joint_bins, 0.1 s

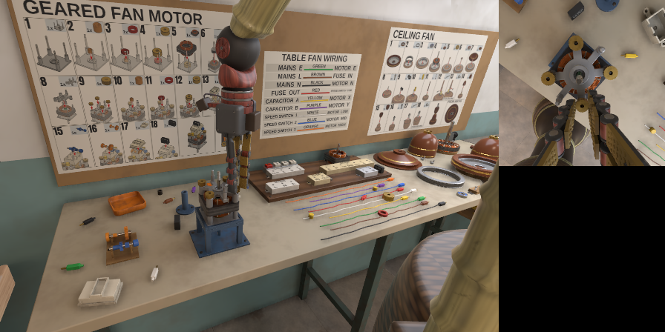R joints -49 11 35 96 0 38 162, 378 393 174, 0 0 -100, 92 -39 0, 18. Torso joints 273. Camera -174 368 459, 91 -1 -41, 1 -100 4

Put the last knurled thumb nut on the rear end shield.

128 128 128 128 128 128 128 0 128
